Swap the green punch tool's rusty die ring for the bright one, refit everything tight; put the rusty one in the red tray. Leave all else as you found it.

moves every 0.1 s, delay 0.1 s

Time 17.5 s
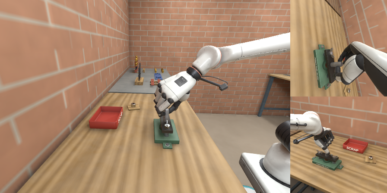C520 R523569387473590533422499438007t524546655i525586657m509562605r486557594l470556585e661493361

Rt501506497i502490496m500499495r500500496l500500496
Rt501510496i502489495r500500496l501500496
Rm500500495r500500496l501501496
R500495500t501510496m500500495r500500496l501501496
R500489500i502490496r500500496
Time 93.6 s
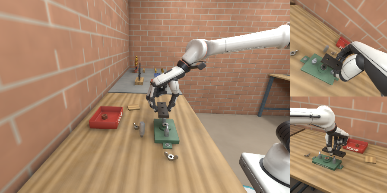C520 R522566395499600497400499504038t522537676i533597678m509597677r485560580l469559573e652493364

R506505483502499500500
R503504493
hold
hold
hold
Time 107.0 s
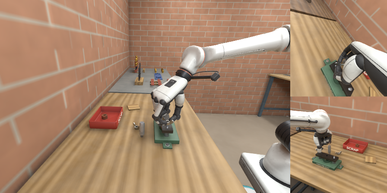C520 R523573372499600499413499450005t525548654i526584656m509564589r485560580l469559572e647493365

hold
R501500500
R501501500
R501503500
R501504500
R501505500
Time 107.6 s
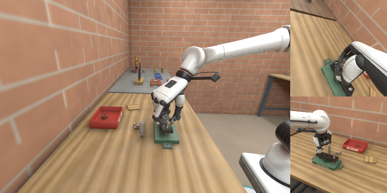C520 R523574372499600499413499450005t525548654i526584656m509564589r485560580l469559572e648493365

R501505500
R501504501
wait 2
Rt501505498i501495498r500501499
Rt500502499i500498499
Rt500499500i500501500r500499500
R501500500i500501500r500499500
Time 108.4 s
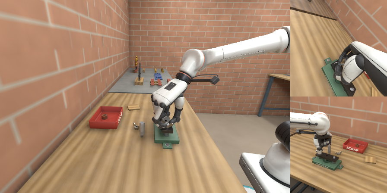C520 R523576372499600499413499450006t524547654i526585656m509564589r486560580l469560572e647493365

Rt500498500i500502500
Rt500497500i500502500
Rt500494501i499505500m500500502r500500502l500499501
Rt500493500i499508500m500499508r500497504l501498505
Rm500497510r500498508l500498504
Rt500497500m500498511r500499506l501498508
Rm500500508r500500504l500499505
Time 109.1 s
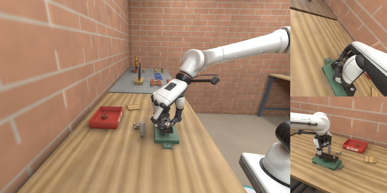C520 R523576372499600499413499450016t524540654i525594656m509562596r486557584l469557576e647493365

Rm500501505r500500503l500500504
R501498500m500501503r500500503l501500502
R501490500r500500503l501500502
R499481501r500500503l501500502
R488481508r500500503l500499502
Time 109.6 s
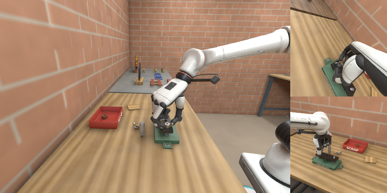C520 R523576372499600499413499450018t524539655i525595656m509562605r486557590l469557582e648493365

R474487516500499500500r500500503
R463498521500498500500l501499501
R458506523500498500500
R457512524500498500500
R457514525500498501500
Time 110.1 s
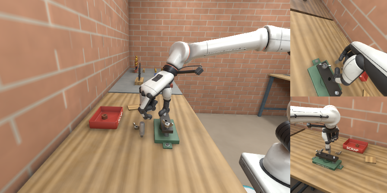C520 R509570380499600499415499448018t524539655i525595656m509562605r486557594l470555585e632495371

R462520522500498502500
R470526518
R482526511
R493520505
R499510501
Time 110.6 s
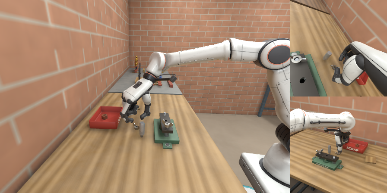C520 R491580391500600499416499445018t524539655i525595656m509562605r486557594l470555585e612504379

R501504500501500501500
hold
hold
hold
R502500500
R503501501
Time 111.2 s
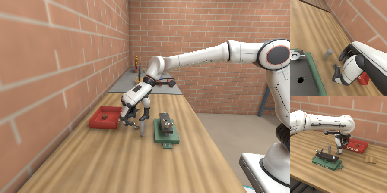C520 R490585391499600500416499445018t524539655i525595656m509562605r486557594l470555585e612504379

R503502501
R501503500
R501505500
R501506500
R501505500
